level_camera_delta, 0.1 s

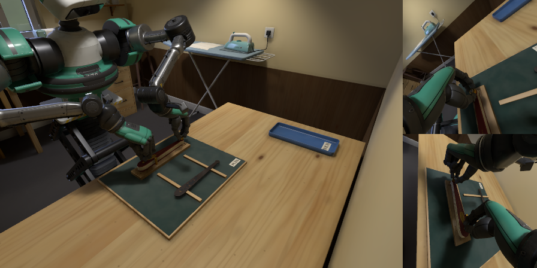R -188 438 580, 0 100 0, 98 0 19, 0, tips 15 41 124, 24 50 125, 7 50 126, -10 41 60, -22 40 55. L -80 443 713, 2 100 1, -52 2 -86, 9, tips 15 -35 123, 24 -59 125, 6 -59 125, -10 -40 63, -21 -39 57. Base. Camera 508, 0 52 85, 100 1 0

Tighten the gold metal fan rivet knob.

R500500500t500504499i500498500m500498499r500500500l500500500 L500500501500533501491t501487496i499506498m500507497r500500498l500499498 B500500500
